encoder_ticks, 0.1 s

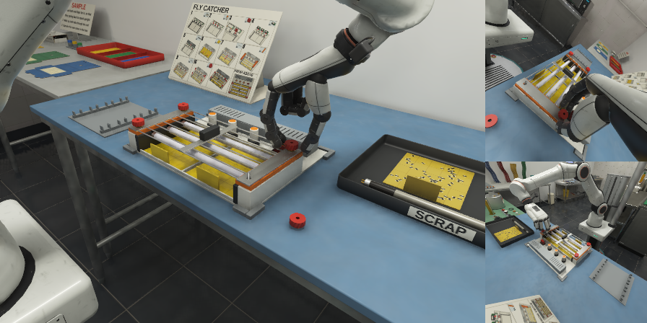R joints 27 38 71 -10 116 -169, 597 -165 82, -1 -1 -100, -18 98 0, 35, tips 21 38 176, 34 94 178, 9 95 178, -14 57 94, -30 56 85. Torso joints 416. Base. Camera 77 -471 380, 66 55 -50, 65 -76 1
2350,2481,2854,1932,3370,123,35,21,38,176,34,94,178,9,95,178,-14,57,94,-30,56,85,416,0,0,2048

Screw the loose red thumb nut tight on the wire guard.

2351,2482,2852,1930,3372,125,20,21,48,176,34,85,178,9,85,178,-14,57,93,-30,56,84,416,0,0,2048
